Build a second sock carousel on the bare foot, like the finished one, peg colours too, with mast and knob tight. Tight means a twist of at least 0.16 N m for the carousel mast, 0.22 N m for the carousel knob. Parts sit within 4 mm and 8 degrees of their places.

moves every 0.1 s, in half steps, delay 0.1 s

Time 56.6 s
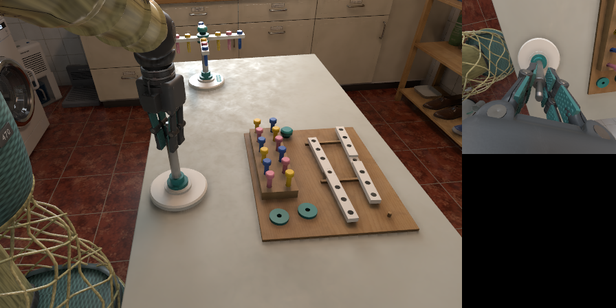C538 R467607396500600500585500447019e458495289

R501500502500606500500e476454530
R501500502500606500500e471450533
R501500502500604500500e468448537
R501500502500606500500e467444542
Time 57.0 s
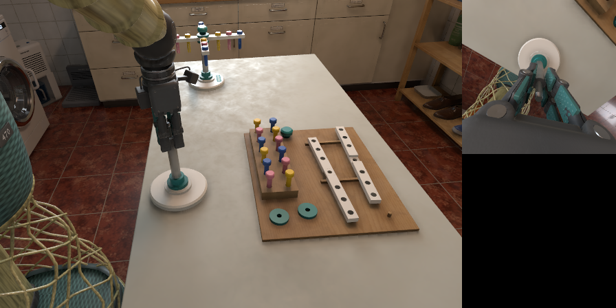C538 R467607396500600501520501402019e452485295

R499500503498608501500e464444549
R499500503497606499500e461444553
R501500502499606498500
R500500500500594500500e459448554
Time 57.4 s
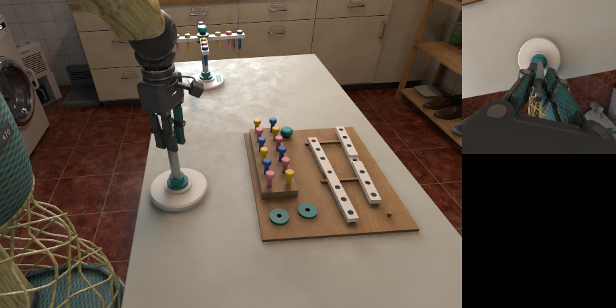C538 R467607396500600500443500418019e443472306

R500500500500580500514
R500500500500550500500e475474533
hold
R500498500
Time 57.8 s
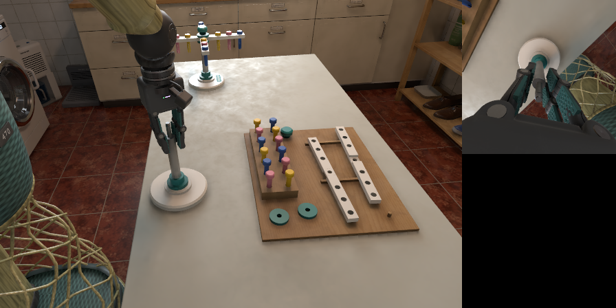C538 R467607396500600501411500455033e438467313

hold
R499498503499476498500e513512486
R499500503499444498500
R502502499498418501500e537544453
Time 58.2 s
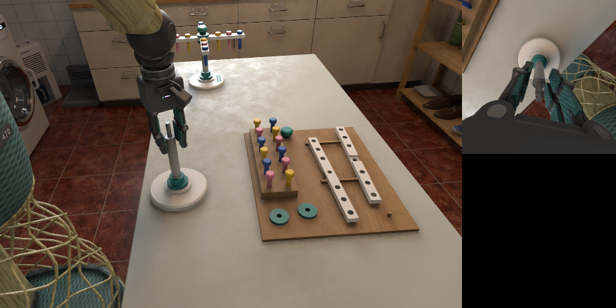C538 R467606397500600500414501448033e439468312

R502502499498402501500e544554444
R500500500500398500500e544556444
R498500501500396500500
R498500501500396500500e536554458
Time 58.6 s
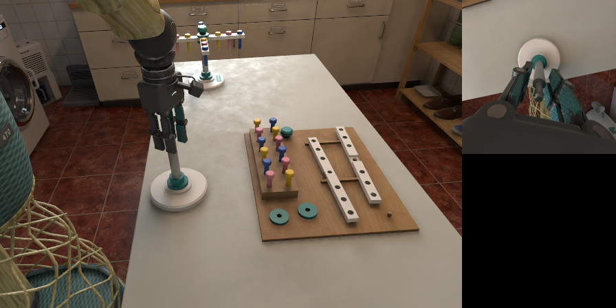C538 R467607396500600500476500403033e449481299

R500500500500396500500e536558458
R500502500500396500500e531554466
R500502500500396500500e527550471
R498500501499396498500e524548474
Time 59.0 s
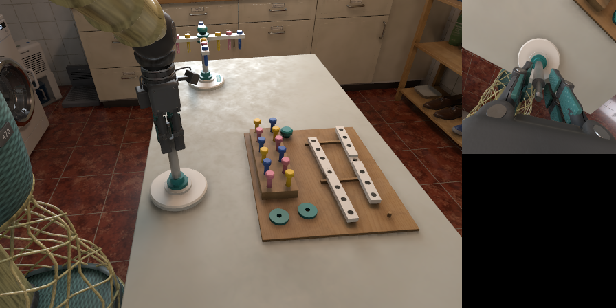C538 R467607396500600500545500411033e455490292

R498500501499396498500e524546477
R500500500498398501500
R500500500498396501500e521544481
R501500502500396500500
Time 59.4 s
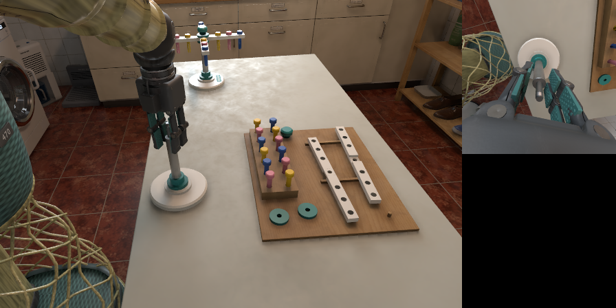C538 R467607396500600500595500469033e460499287

R500502500500394500500e518542483
R500500500500394500500e517542485
R498500501500396500500e515540486
R499500503500398500500e514536487
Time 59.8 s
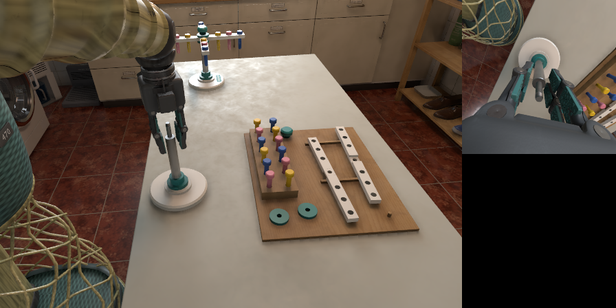C538 R467607396500600500584500555033e465511282

R498500501500396500500
R500500500500396500500e511532491
R500500500499394498500e513536490
R500502500499396498500
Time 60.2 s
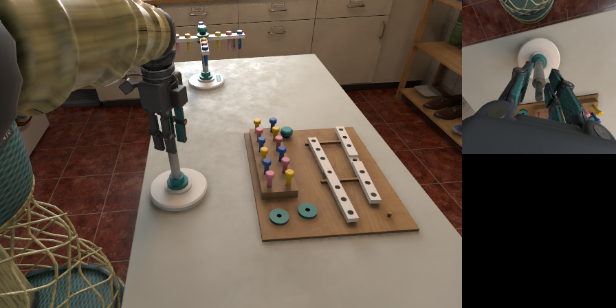C538 R467607396500600500519500598033e467518280

R498500501500396500500e509530492
R498500501500396500500e509532492
R500500500500396500500e509534492
R500500500498404501500
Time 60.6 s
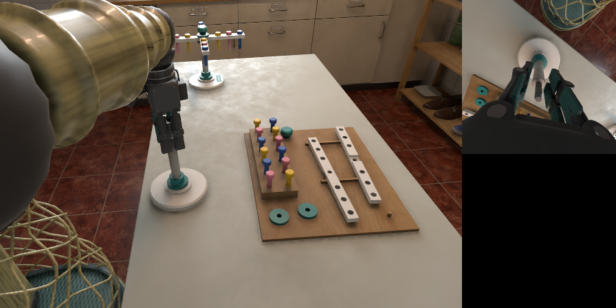C538 R467607396500600500453500588033e469523279

R500500500498420501467e506520499
R499500503500452500500
R500500500500482500500
R500500500500496500500
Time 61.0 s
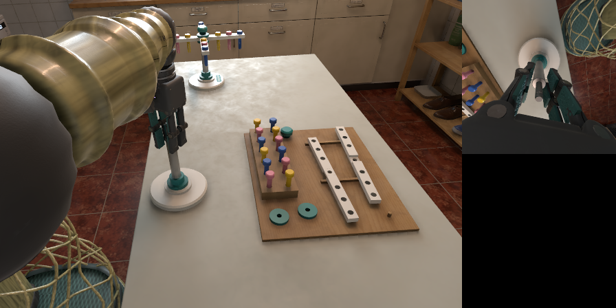C538 R467607396500600500412500547019e470527278

hold
hold
hold
hold
R500500500500530500500
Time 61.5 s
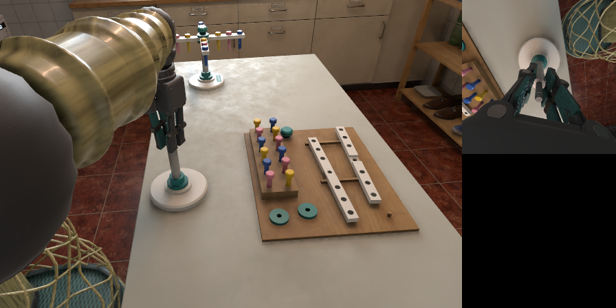C538 R467607396500600500411500546019e470527278

R500500500500564500500e497486502
R500500500500586500500
R500500500500598500500e492474507
R500500500500602500500e492476507
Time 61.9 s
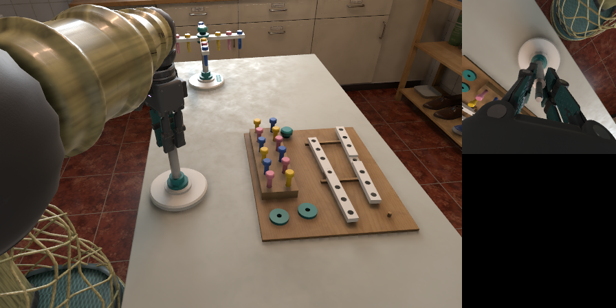C538 R467607396500600500445499584019e469524278

R501500502500602500500e492474507
R500500500500604500500
R500500500500604500500e489468509
R500500500499602498500e491472512
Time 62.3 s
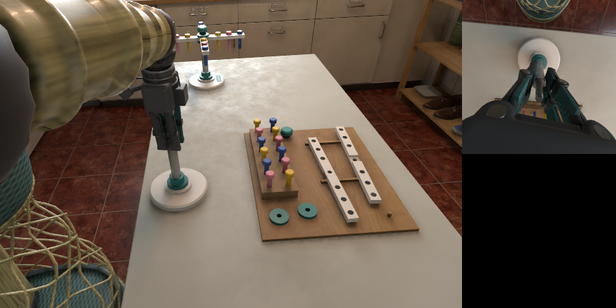C538 R467607396500600501529500596019e467517280

R500500500500604500500
R501500502500604500500e487464514
R501500502500602500500
R500500500500604500500e486464513
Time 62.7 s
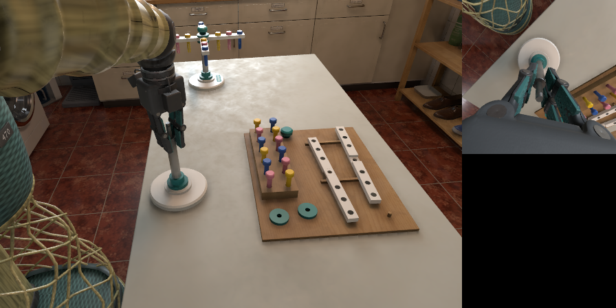C538 R467607396500600501589500546019e464509283

R500500500500602500500
R501500502500602500500e485462518
R501500502498604501500
R501500502500602500500e483460522
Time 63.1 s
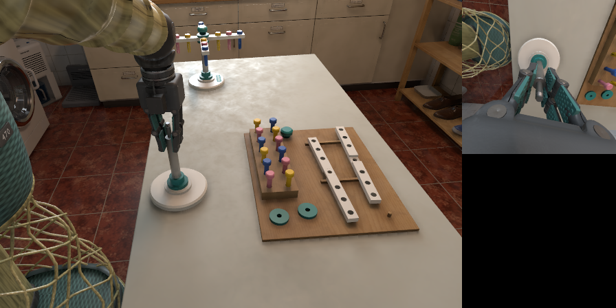C538 R467607396500600500596500470019e460500286

R500500500500602500500
R500500500500604500500e477456525
R499500503500604500500e478454529
R501500502500602500500e474452531
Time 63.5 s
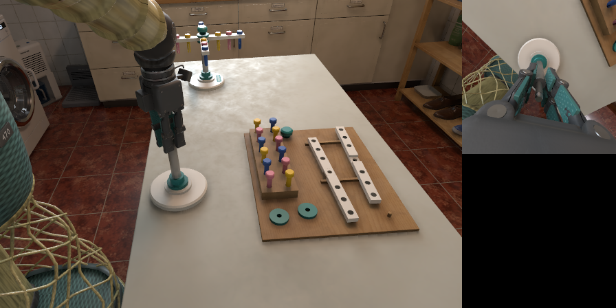C538 R467607396500600501547501412019e456491291

R501500502500604500500e470450536
R499500503498604501500e469450539
R499498503498602501500e466446545
R500498500499604498500e464444549
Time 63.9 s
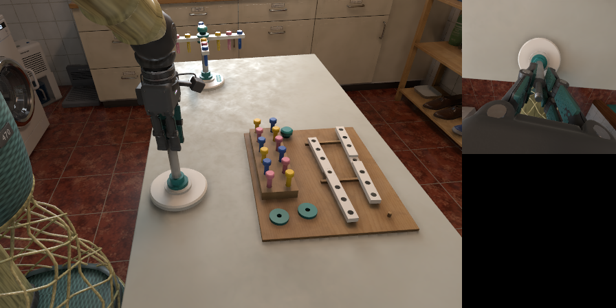C538 R467607396499600501480501402019e451483297

R498498501499602498500
R499498503500590500500e462452550
R501498502500574500500
R501498502500544500500
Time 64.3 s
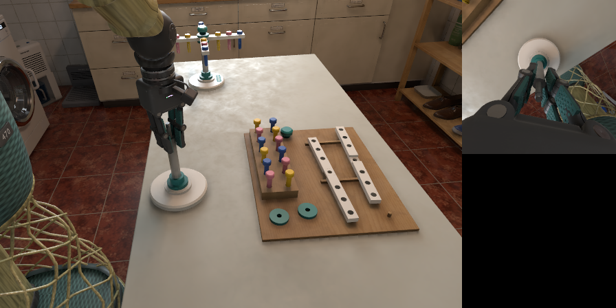C538 R467607396500600500418500443020e441470310

R500498500500516500500
hold
hold
R499498503500502500500
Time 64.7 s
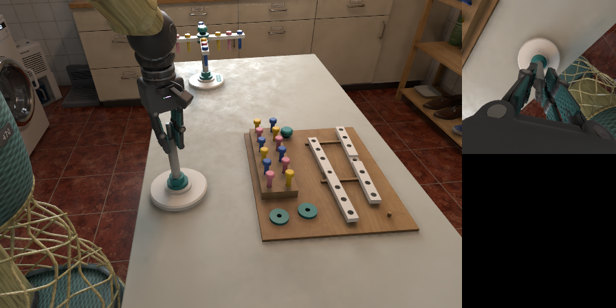C538 R467607396500600500414500449019e440469311

R499498503500504500500
R501498502500506500500
R500498500500506500500
R500498500502506499500
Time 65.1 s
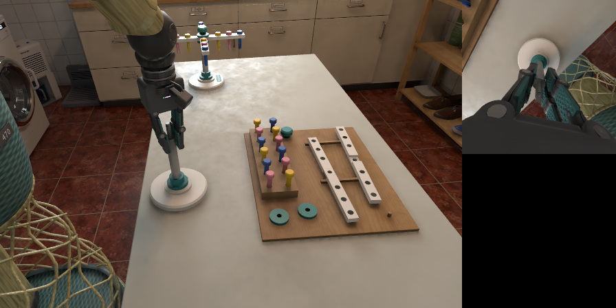C538 R467607396500600500412500452019e440468312

R500498500500508500500e498498501
hold
hold
R499498503500502500515
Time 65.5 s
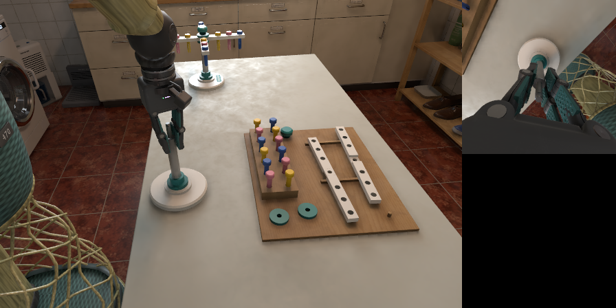C538 R467607396500600500411500454019e440468312

hold
hold
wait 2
R500500500
R500498500
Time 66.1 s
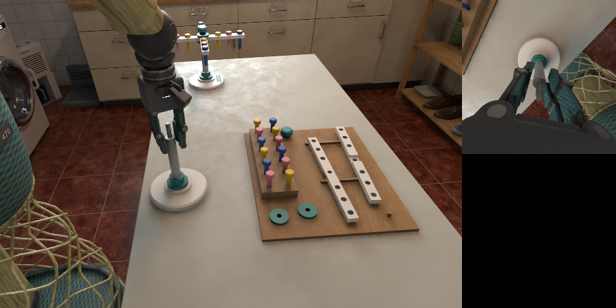C538 R467607397500600500411500455034e440468312

R500482500
R500460500e481490476
R498434501e472486463
R500416500e466482457
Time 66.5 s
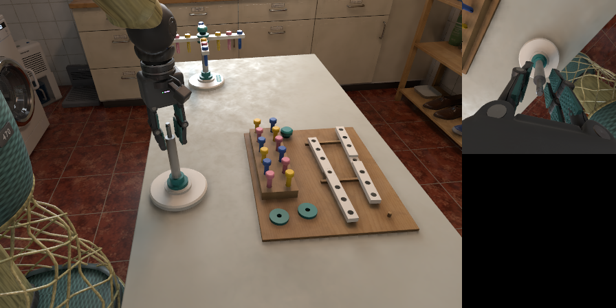C538 R467601396500600500411500455034e436466308

R502418499e468484461
R506432499500500500520e475488468
R520456495e490498478
R539474491500502500500e503506485
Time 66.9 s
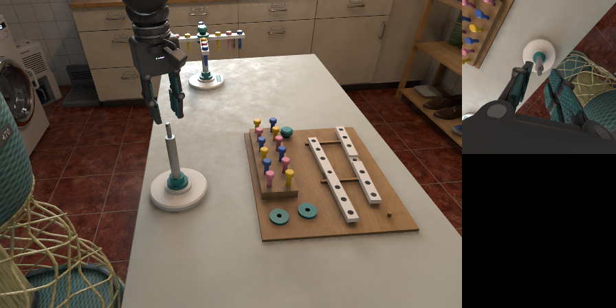C538 R468585396500600500411500455042e430463300

R560488484e515516486
R580492479500504500500e522522487
R590506475e533528493
R593522476499504498500e541532499
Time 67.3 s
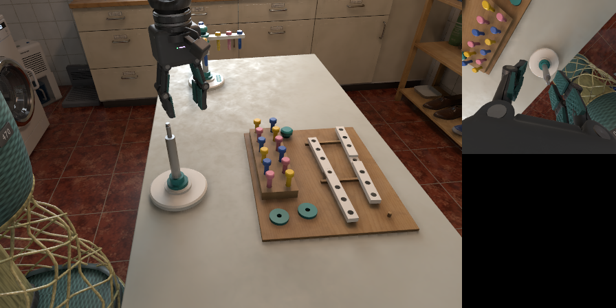C538 R483582392500600501410500457054e435468297

R593536476499506498500e544536504
R588548476499506498500e546538508
R586554477499506498500e547540510
R586554477e547542510
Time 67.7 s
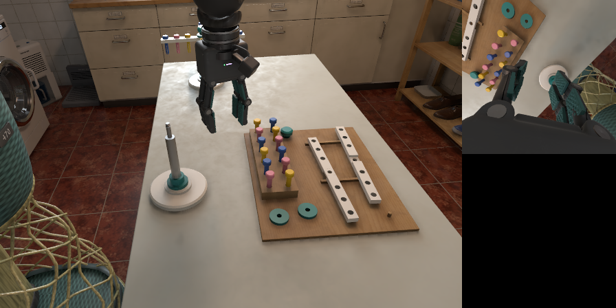C538 R502590387500600500408500460054e446477298

R586556477500504500500e547546510
R584556477500506500500e545546511
R582556478499506498500e544548512
R578556480501504497500e541550511
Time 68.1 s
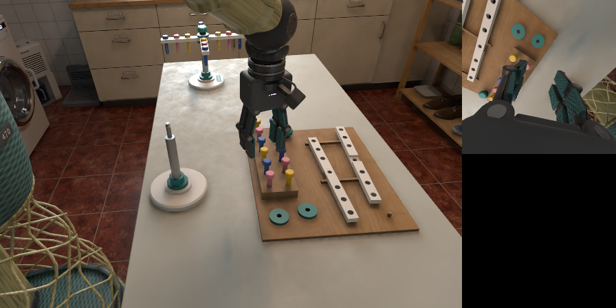C538 R521602382499600500407499464054e456488301

R573558483501504497500e539550512
R567562484e540550514
R555566487499502498500e536548514
R542564489e531546514
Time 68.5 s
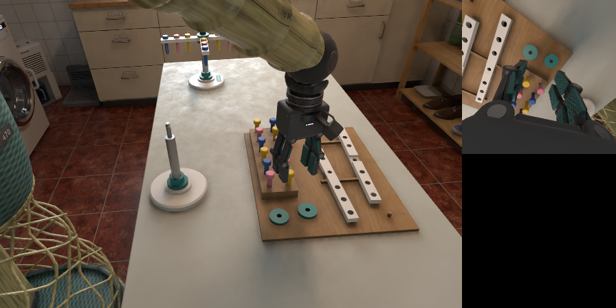C538 R535614378499600500406499466054e463497302

R529560495e525540511
R517556497e521532509
R508548498e517524509
R504538500e511518507
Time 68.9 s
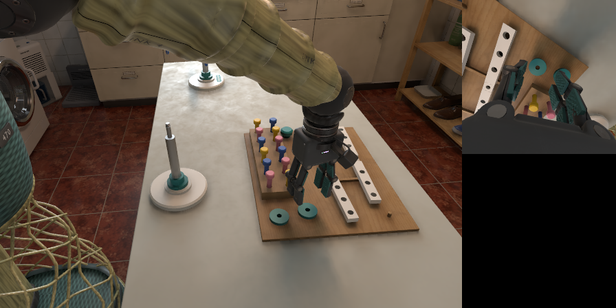C538 R543629376499600500406499467054e470507305

R500526500e507512505
R500514500e504506502
R498506501e501502502
Re500502500
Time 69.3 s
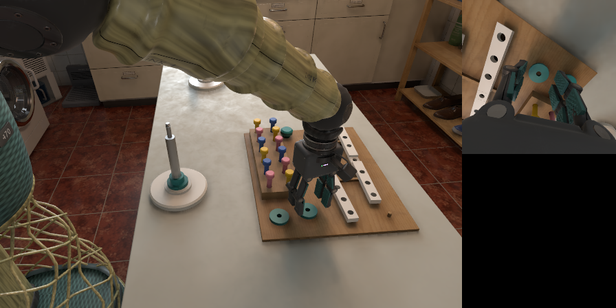C538 R543634376500600500406500467054e471509306

R499500503
hold
R500500500
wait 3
R500510500
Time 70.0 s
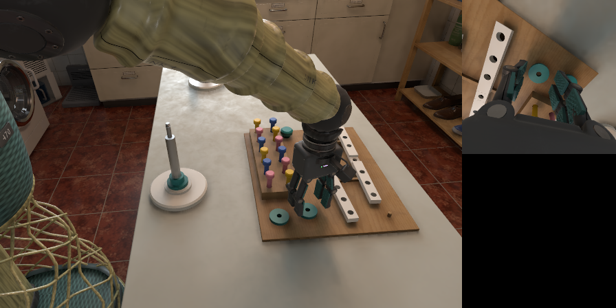C538 R543634376500600500406500467054e471509306

R500520500
R501522502
R501518502
R500510500
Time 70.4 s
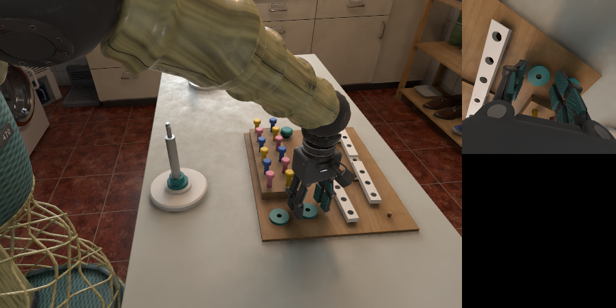C538 R543638376500600500406500467054e473511307

hold
hold
R500498500500502500460
R500500500500502500460
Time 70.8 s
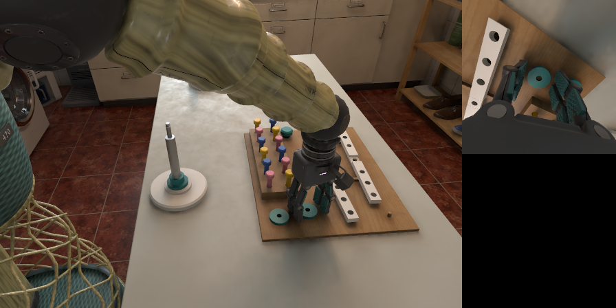C538 R543639376500600500405500467054e473512308

R500500500500500500460
R500500500500500500460
R500500500500500500490
R500500500500500500490
R500500500500500500490
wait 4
R498480501e495492491
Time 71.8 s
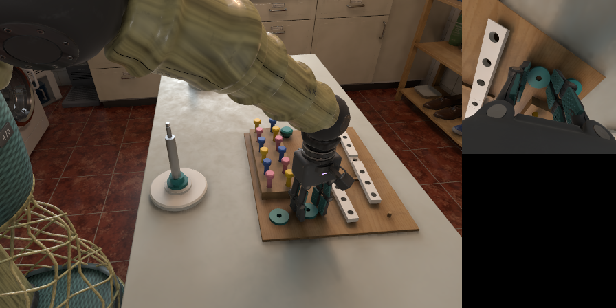C538 R543639376500600500405500468041e473512308

R495458503e487478489
R484432505e477460488
R470418508500502500500e470448488
R452416514500504500500e461438488
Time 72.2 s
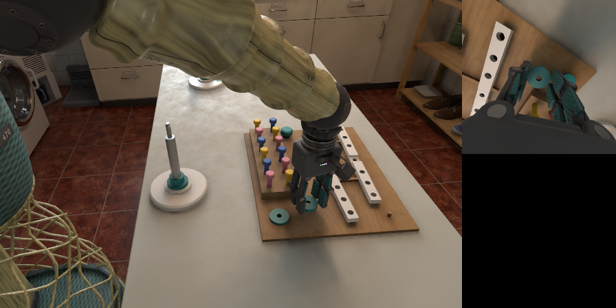C538 R541628376500600500405500468041e468503305

R435424519500504500500e457436490
R423430522498504501500e454436492
R416436523499506503500e453438495
R412442524501506502500e453440495
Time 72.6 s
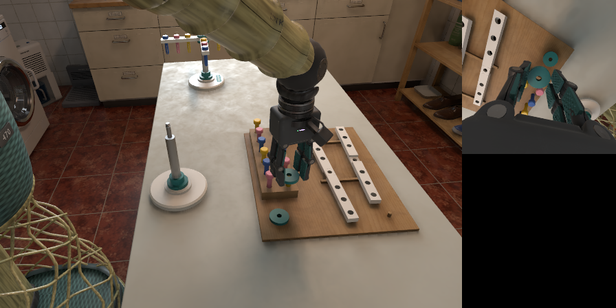C538 R527612380501600500404501471041e458489303

R412444524501506502500e451442496
R412446524499506503500e452446498
R410448525499506503500e451450499
R409448527e448450498
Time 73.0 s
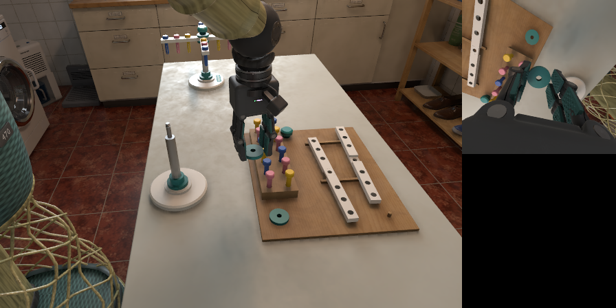C538 R507600385501600500403500476041e446476303

R408450526500504500500e447454501
R408454526500506500500e449456500
R408460526
R415470524499502503500
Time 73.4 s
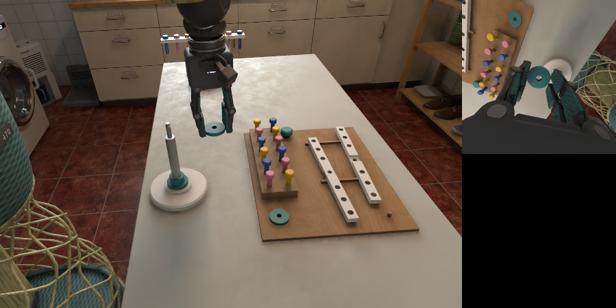C538 R490590390501600500402501479041e437468303

R424480524e466474506
R437492518501502502500e477484504
R450502513e483488507
R464510509e492492509
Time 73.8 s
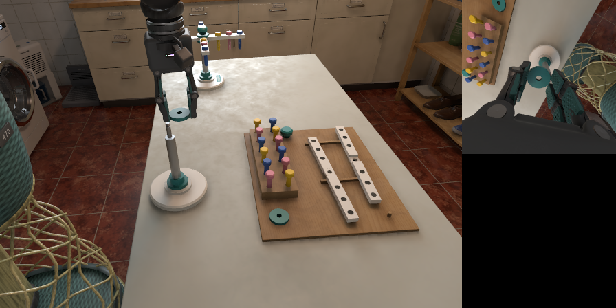C538 R473586395501600500402501480041e429461305

R477514509e499498510
R487514505
R494510501
R498506501
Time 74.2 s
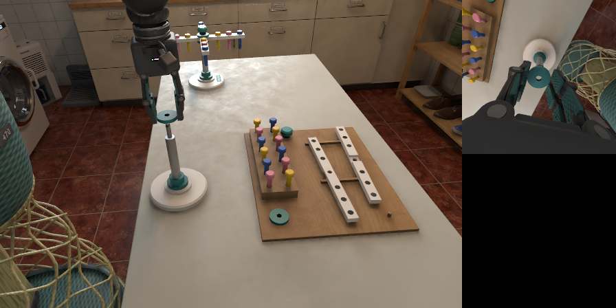C538 R467588396500600500402500480041e428460307

hold
hold
R500500500
hold
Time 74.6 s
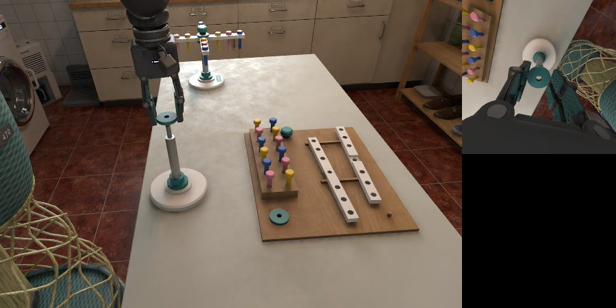C538 R467589396500600500402500480041e428460307

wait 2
R499502498
R496504498
R497508499
R500510500
